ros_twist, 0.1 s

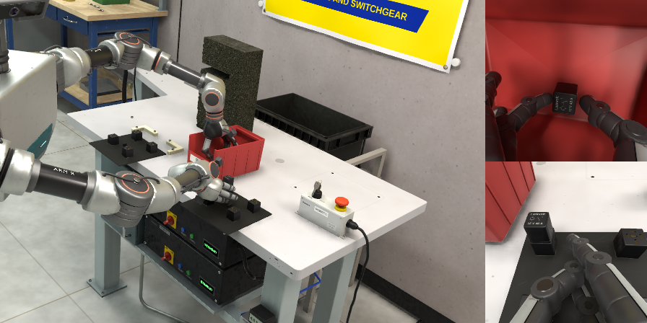R 608 328 41, 51 68 -53, 80 -60 1, 0, tips 0 25 136, 23 9 155, 0 33 156, -23 7 155. L 561 575 50, 15 5 -99, -69 -71 -14, 31, tips 0 25 145, 23 -80 144, 0 -23 147, -23 -79 145. Base. Camera 631 -1261 921, 1 90 -43, 99 4 12

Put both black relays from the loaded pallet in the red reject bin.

right_twist: {linear: {x: 0.000, y: 0.000, z: 0.000}, angular: {x: 0.00, y: 0.00, z: 0.00}}
right_gripper: {position: 0.000}
right_thumb: {thumb_x: 0.000, thumb_y: 0.000, thumb_z: 0.000}
right_index: {index_x: 0.000, index_y: 0.000, index_z: 0.000}
right_middle: {middle_x: 0.000, middle_y: 0.000, middle_z: 0.000}
right_ring: {ring_x: 0.000, ring_y: 0.012, ring_z: -0.006}
left_twist: {linear: {x: 0.000, y: 0.000, z: 0.000}, angular: {x: 0.00, y: 0.00, z: 0.00}}
left_gripper: {position: 0.038}
left_thumb: {thumb_x: 0.000, thumb_y: 0.000, thumb_z: 0.000}
left_index: {index_x: 0.000, index_y: -0.038, index_z: -0.023}
left_middle: {middle_x: 0.000, middle_y: 0.000, middle_z: 0.000}
left_ring: {ring_x: 0.000, ring_y: -0.036, ring_z: -0.024}
cmd_vel: {linear: {x: 0.000, y: 0.000}, angular: {z: 0.00}}
